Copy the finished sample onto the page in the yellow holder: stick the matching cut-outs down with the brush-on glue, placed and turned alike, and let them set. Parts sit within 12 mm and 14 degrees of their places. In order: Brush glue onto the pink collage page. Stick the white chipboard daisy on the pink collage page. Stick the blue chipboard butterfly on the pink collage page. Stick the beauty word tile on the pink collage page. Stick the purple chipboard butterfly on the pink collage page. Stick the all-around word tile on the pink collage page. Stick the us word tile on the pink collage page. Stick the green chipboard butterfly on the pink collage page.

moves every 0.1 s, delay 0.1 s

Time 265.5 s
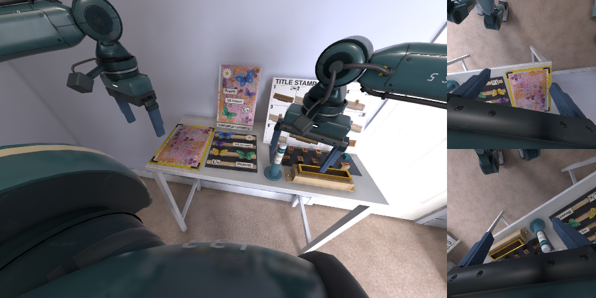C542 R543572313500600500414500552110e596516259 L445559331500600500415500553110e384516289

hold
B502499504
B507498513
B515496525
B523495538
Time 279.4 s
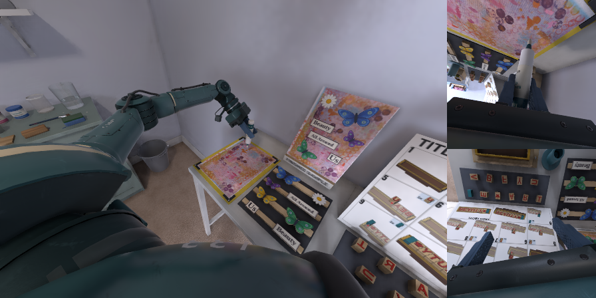C542 R607560269501600500414501552110e625524198 L528596373563569465548500588023e442553338

L494503521
L498501510
hold
hold
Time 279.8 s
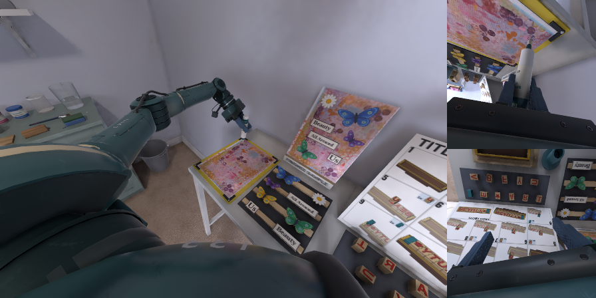C542 R607560269501600500414501552110e625524198 L525598383564570467546500589023e449554339

hold
L500505500
L501510500
L502513500
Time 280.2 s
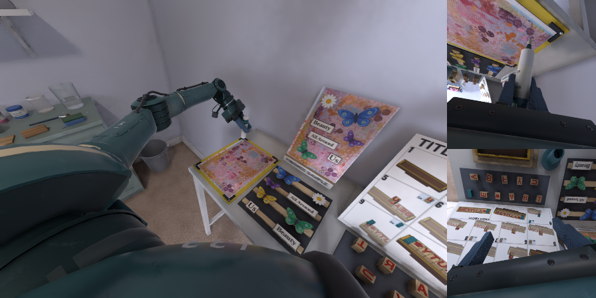C542 R607560269501600500414501552110e625524198 L525599383564570467546500589023e449554339

L502512499
L501508499
hold
R500500500 L503503497
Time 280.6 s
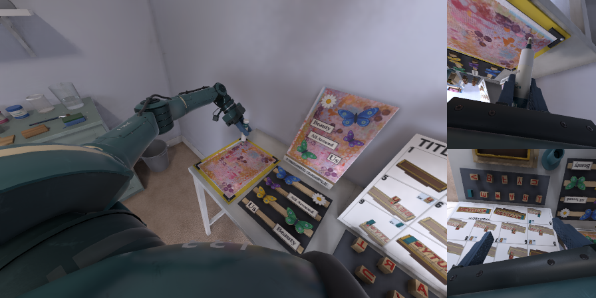C542 R607560269501600500414501552110e625524198 L525603383564570467546499589023e451556338

L506503493e495496500
L507502490e495498501
L507502491
L505497494
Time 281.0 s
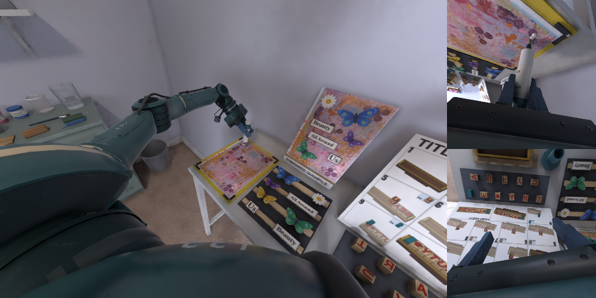C542 R607560269501600500414501552110e625524198 L528603381564570467546499589023e449555338

L504493495
L509490486
L517492475
L524496466
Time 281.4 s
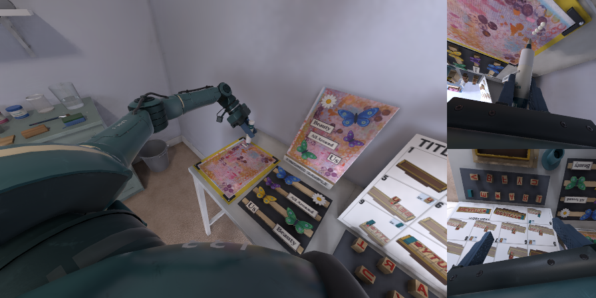C542 R607560269501600500414501552110e625524198 L531600376563570467546500589023e447555338

L526499463e495499500
L522502467499500500500e498499500
L516504475
L509509486
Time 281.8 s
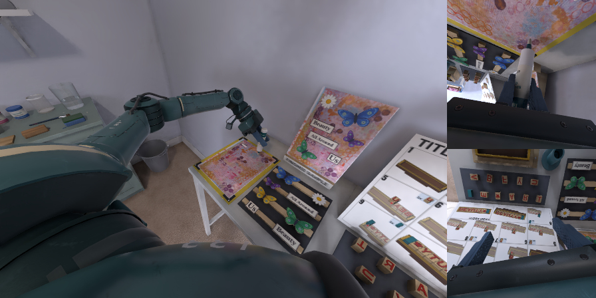C542 R607560269501600500414501552110e625524198 L541600362563570467546500589023e445555338

L504510495
L501507499
L499503501
L495503502
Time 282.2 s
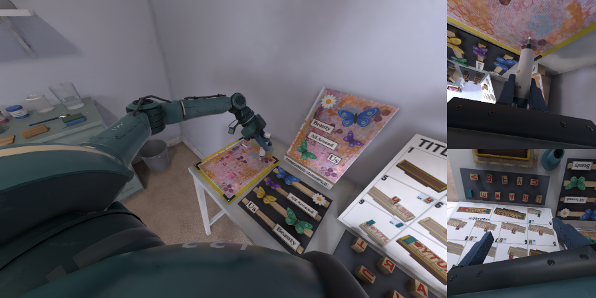C542 R607560269501600500414501552110e625524198 L543603360563570467546500589023e445556338

L490503505
L486503507
L484503508
L484503507
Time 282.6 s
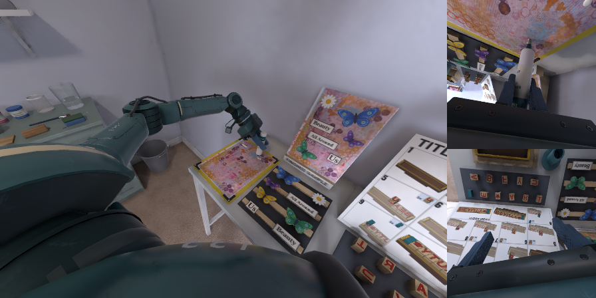C542 R607560269501600500414501552110e625524198 L539603361564569467546500589023e443557338

L487502506
L491498504e494493500
L493493503e496493501
L485490504e488493499
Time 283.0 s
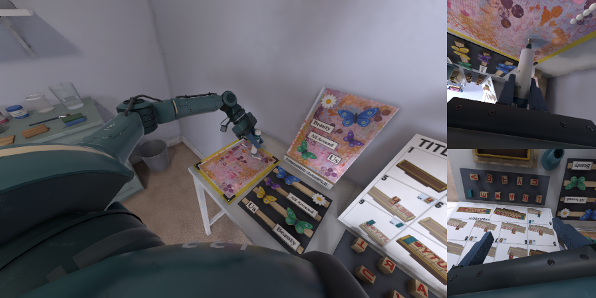C542 R607560269501600500414501552110e625524198 L534602363563570467546500589023e440556337

L473492506
L462495509
L458499509
L464503507
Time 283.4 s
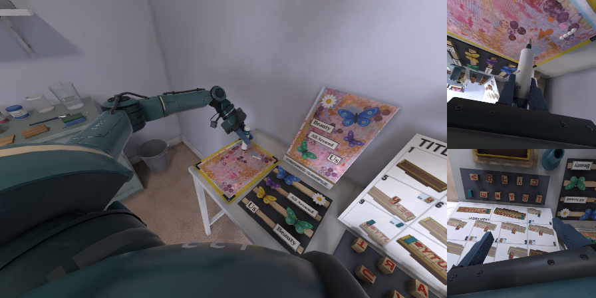C542 R607560269501600500414501552110e625524198 L522599366563570467546500589023e432554336

L473506505
L486509503
L495510502
L499507500
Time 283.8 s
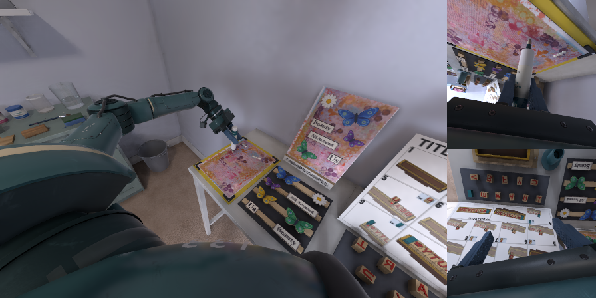C542 R607560269501600500414501552110e625524198 L512602368563570467546500589023e425554334

hold
L503503496
L507502492
L511502487
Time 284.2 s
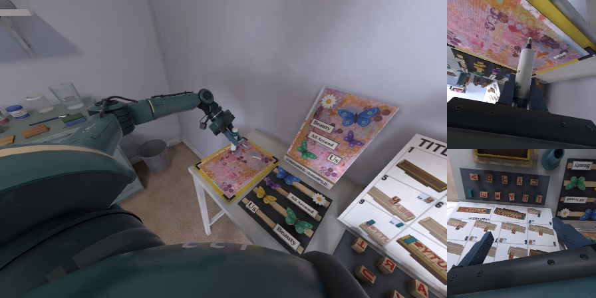C542 R607560269501600500414501552110e625524198 L513603367564570467546500589023e425555334

L512502486e500498500
L511502486e501497501
L509501488
L506496492
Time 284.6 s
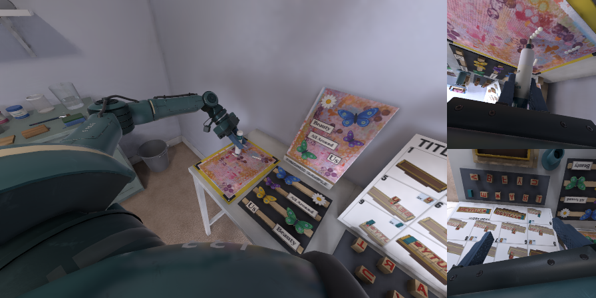C542 R607560269501600500414501552110e625524198 L518603362563570467546500589023e425554334

L505491494
L514489485
L523493474
L526499470
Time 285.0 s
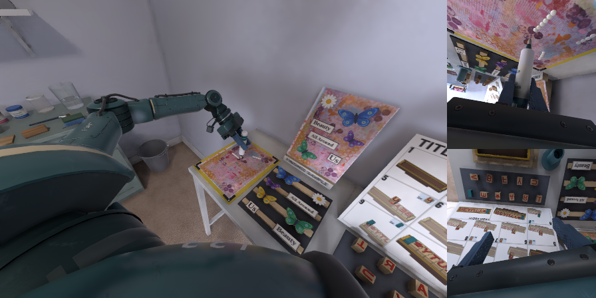C542 R607560269501600500414501552110e625524198 L522600357563570467546500589023e425553334

L523504474
L514508484e506501502
L505511493
L501507498
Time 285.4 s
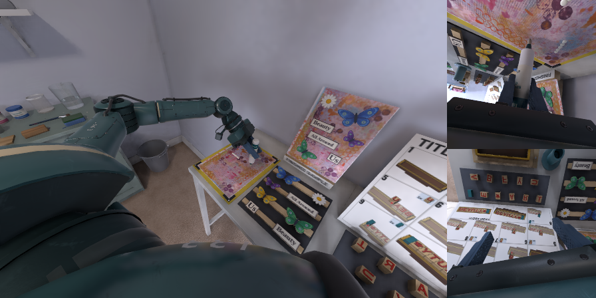C542 R607560269501600500414501552110e625524198 L530602348563570467546500589023e428554335

L500503499
L501502496
L502502491
L503502488
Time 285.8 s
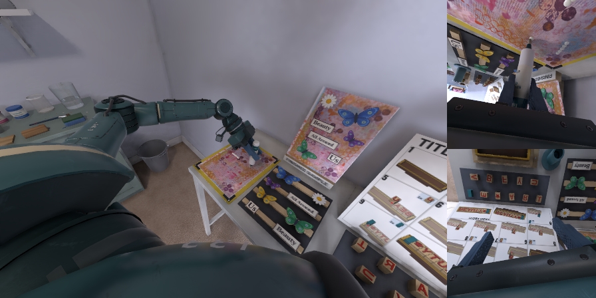C542 R607560269501600500414501552110e625524198 L531603347563570467546500589023e428554335

L502501489
L501497493
L498493498
L487490504
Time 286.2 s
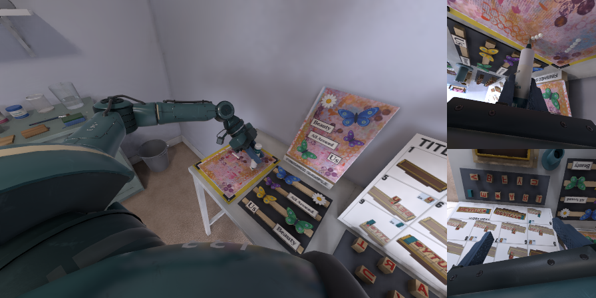C542 R607560269501600500414501552110e625524198 L532602343563570467546500589023e427554334

L476492507
L469495509
L470499508
L477500506
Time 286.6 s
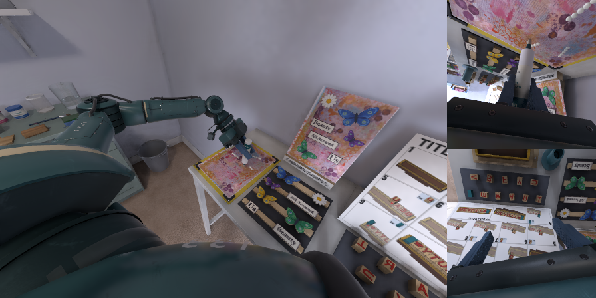C542 R607560269501600500414501552110e625524198 L521599346563570467546500589023e421553332

L485500504e489495495
L493500502
hold
hold
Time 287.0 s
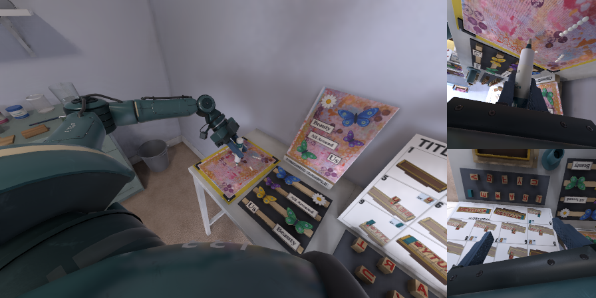C542 R607560269501600500414501552110e625524198 L516599347563570467546500589023e416552330

hold
L500504501
L499508502
L499511503
L499510502
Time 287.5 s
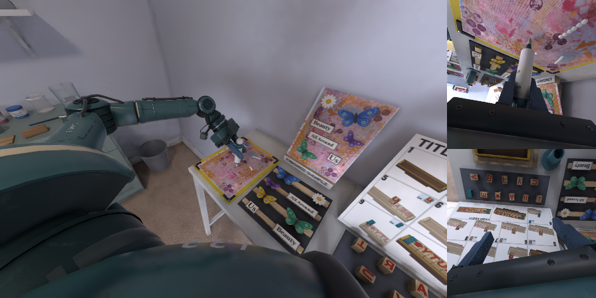C542 R607560269501600500414501552110e625524198 L516601348563570467546500589023e416552330

L500506501
L499504501
L496504505500500500500
L493504509
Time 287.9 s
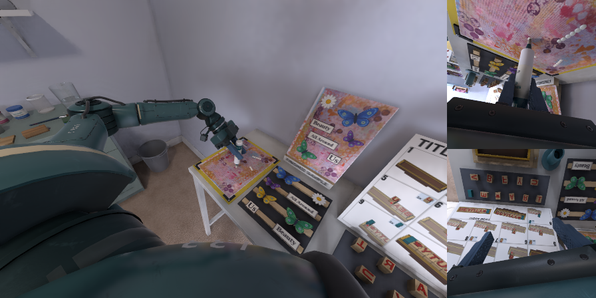C542 R607560269501600500414501552110e625524198 L516603348563570467546500589023e416553330

L489504512
L488504514
L487504515
L487504514
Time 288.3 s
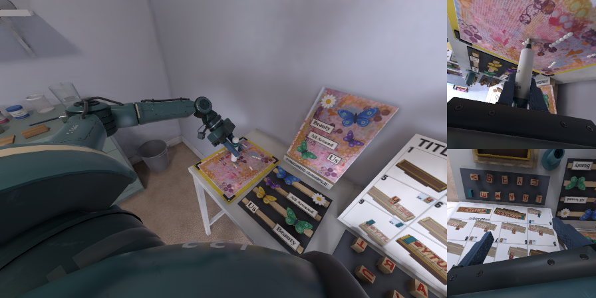C542 R607560269501600500414501552110e625524198 L512603353564569467546500589023e415553330

L488504512
L490504510
L494499506
L498494499
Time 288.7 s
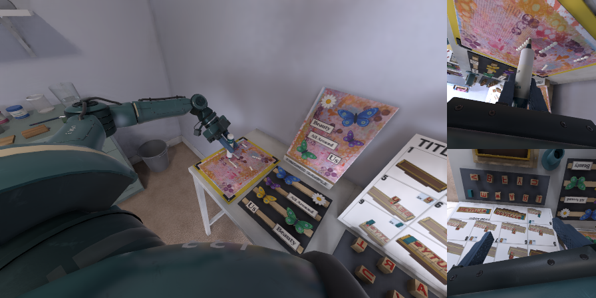C542 R607560269501600500414501552110e625524198 L508603358564569467546500589023e415554329

L505491484
L511492468e491492496
L514495457
L515498455
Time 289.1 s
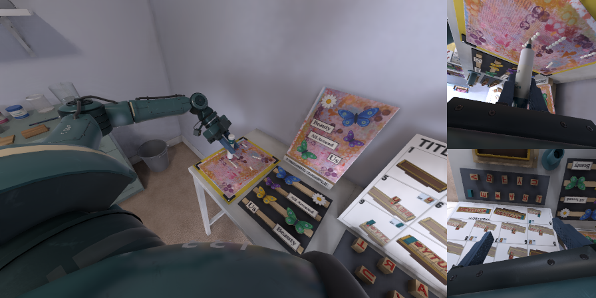C542 R607560269501600500414501552110e625524198 L509600351563570467546500589023e413552328

L513502460
L510505468
L506508482
L503510493
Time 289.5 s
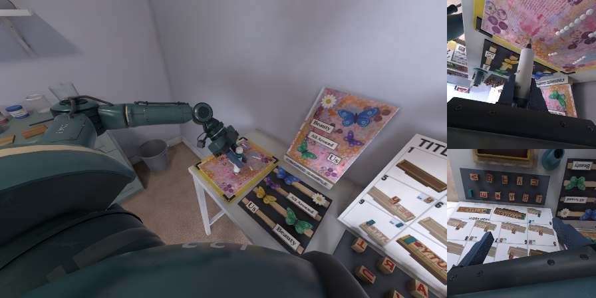C542 R607560269501600500414501552110e625524198 L515601335563570467546500589023e411551327

L501507499
L499503501
L496503504
L494503507
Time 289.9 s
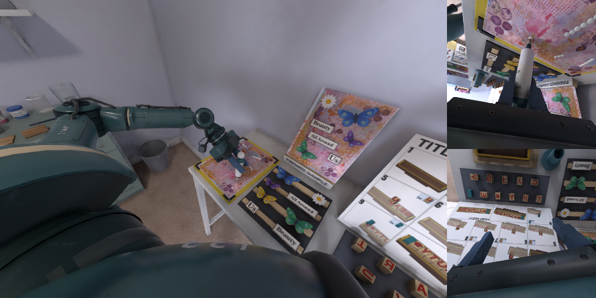C542 R607560269501600500414501552110e625524198 L516603333563570467546500589023e411552327

L492503509
L491502509
L493497507
L492492506
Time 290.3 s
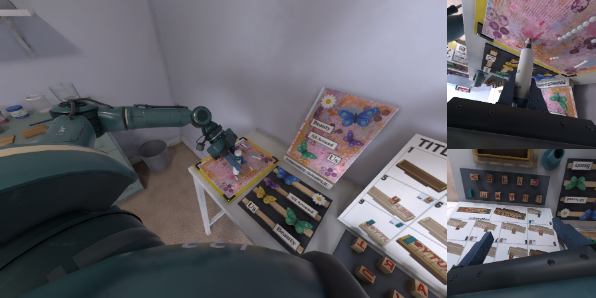C542 R607560269501600500414501552110e625524198 L513603336564570467546500589023e410552326

L480490510
L466494514
L462500516
L467504514
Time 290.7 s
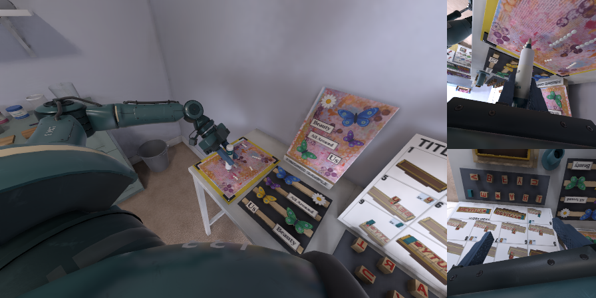C542 R607560269500600500414501552110e625524198 L505600340563570467546500589023e404550323

L480508509
L492511504
L498509501
hold
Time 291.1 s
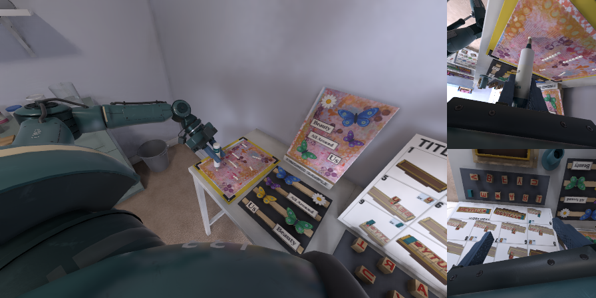C542 R607560269501600500414501552110e625524198 L495603344564570467546500589023e400550319

L499504504
L498504509
L497504514
L497504516e506500505
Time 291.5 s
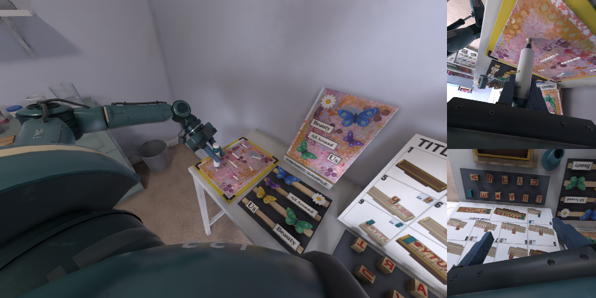C542 R607560269501600500414501552110e625524198 L495603345564569467546500589023e401550320

L497505515e506499505
L497504512
L498500507
L498493504
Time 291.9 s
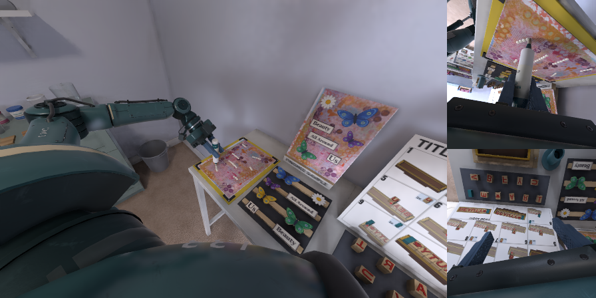C542 R607560269501600500414501552110e625524198 L494603351564569466546500589023e403550322

L494482505
L488473507
L483469509
L482472509
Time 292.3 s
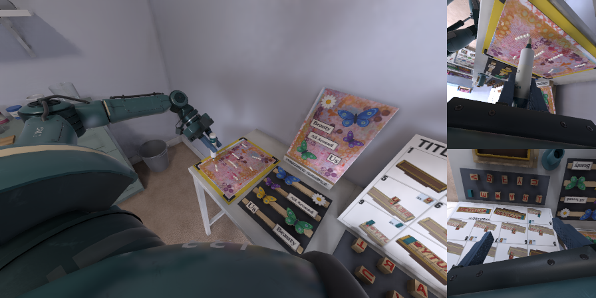C542 R607560269501600500414501552110e625524198 L491596353563570467546500589023e401549321

L487479508
L492487505
L497494502
hold
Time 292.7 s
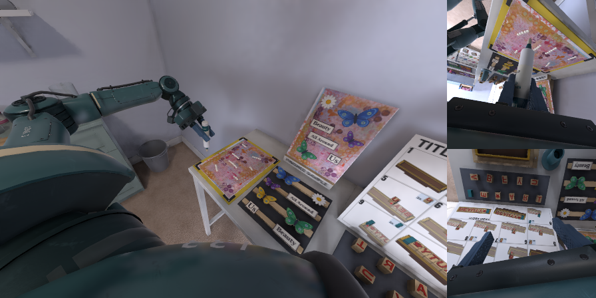C542 R607560269501600500414501552110e625524198 L485587356564570467546500589023e399546319

L500500500
hold
L501500499
L504500495
L509500489
L517499478500501500500
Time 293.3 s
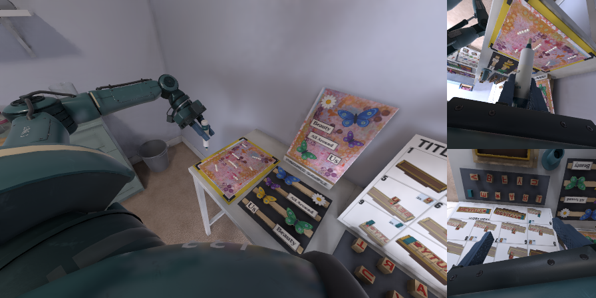C542 R607560269501600500414501552110e625524198 L486587355564570467546500589023e399546319

L524497469500502500500
L530497462500502500500
L533497458500502500500e505499505
L534497457499502499500e507497507
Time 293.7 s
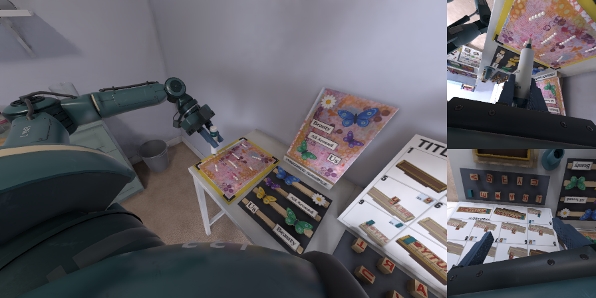C542 R607560269501600500414501552110e625524198 L495586344562570466548500588023e399547319

L534496457499502499500e510500509
L533496457500502499500e516501512
L533497458500503500500
L533497457
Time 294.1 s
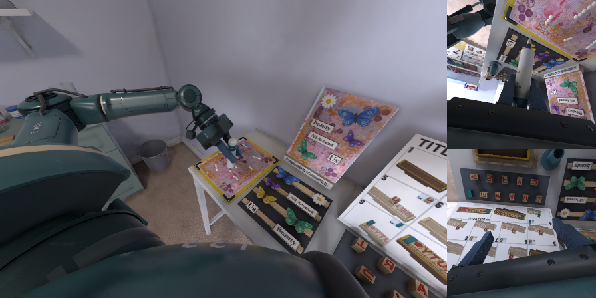C542 R607560269501600500414501552110e625524198 L510585325562570464551500586023e404546323

L533497457499502500500
L533497457500502499500
L533497458500503499500
L533497458e542497518
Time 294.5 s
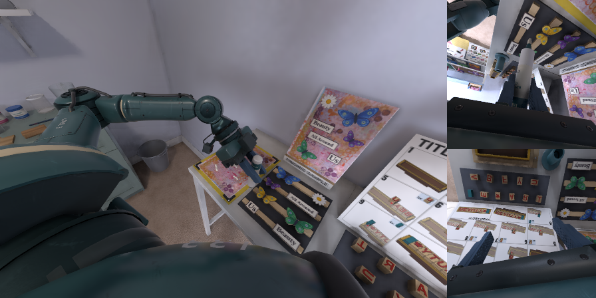C542 R607560269501600500414501552110e625524198 L525584307561570462553500585023e416547331

L533497457500502500500e547495517
L533497458500502500500e551496514
L532497458499502500500e554496510
L533497458499502500500e558494506
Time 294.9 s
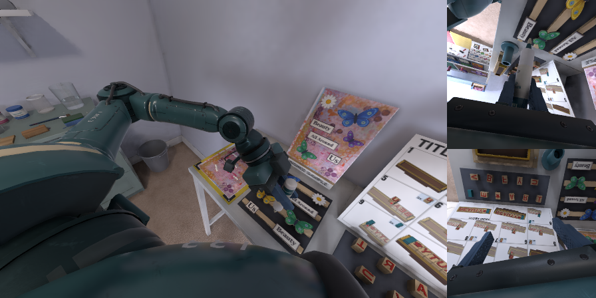C542 R607560269501600500414501552110e625524198 L539583289559570460556500583023e436546338

L533497458500502500500
L533498458500502499500
L532500460
L529504464500501500500
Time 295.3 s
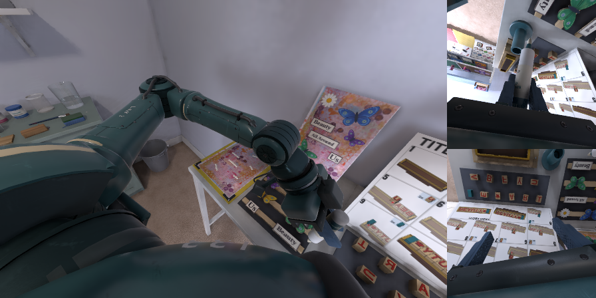C542 R606559269501600500414501552110e625524198 L554581271558569458559500581023e461543339

L524508471
L515515483
L506521493
L501521499
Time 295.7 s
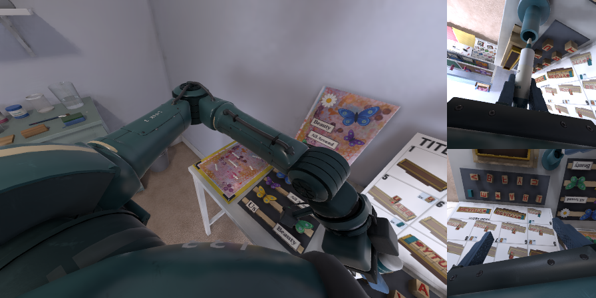C542 R606559269501600500414501552110e625524198 L564584258558570457559500580023e479546335

L500516500
L500509501
hold
hold
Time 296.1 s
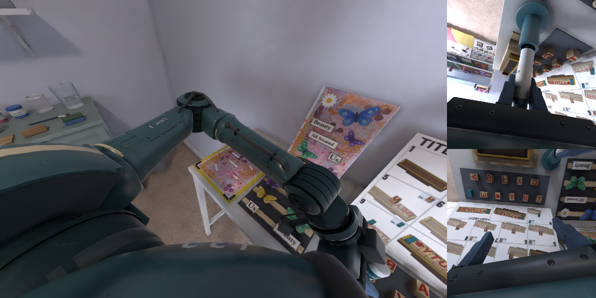C542 R607559269501600500414501552110e625524198 L564591258558569458559500581023e479550334

hold
L500503499
L500506498
L500508499e500504499
L500508500e500502499
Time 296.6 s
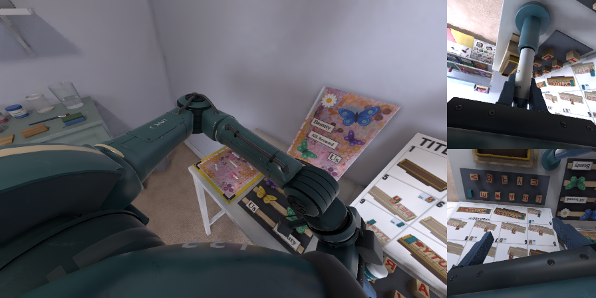C542 R607559269501600500414501552110e625524198 L564593258558570458559500581023e479551334

L500505500e500500500
hold
hold
hold
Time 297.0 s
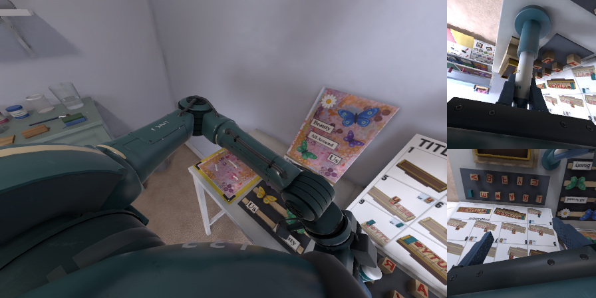C542 R607560269501600500414501552110e625524198 L564596258558570458559500581023e479553334

L500504500
L500508500
L500510500
L500510500500500500532
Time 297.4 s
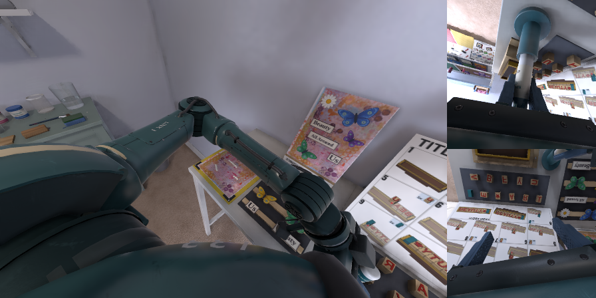C542 R607560269501600500414501552110e625524198 L564597258558570458559500581023e479554334

L500507500
hold
hold
hold
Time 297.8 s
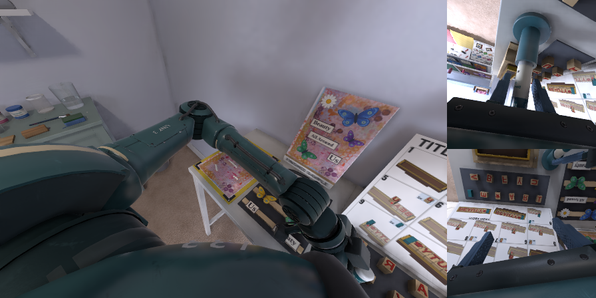C542 R607560269501600500414501552110e625524198 L564600258558570458559500581045e479556333

hold
L499499501
L495498504
L489497508
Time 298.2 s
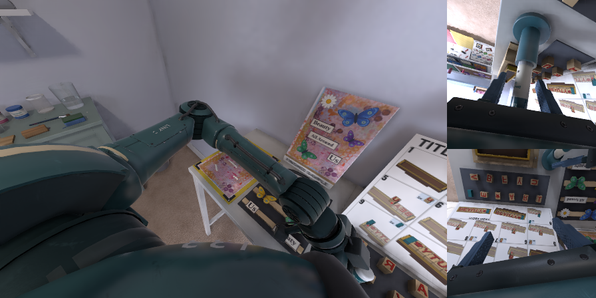C542 R607560269501600500414501552110e625524198 L564600258558570458559500581055e479556333

L478493516
L469488523
L465479526
L465473525
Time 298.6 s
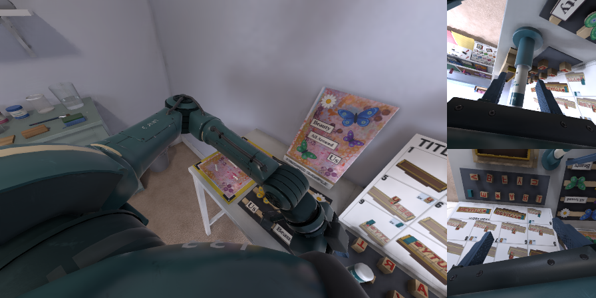C542 R607560269500600500414501552110e625524198 L555597264558570458559500581055e468552337

L468471524
L472472521
L479479515
L487487509
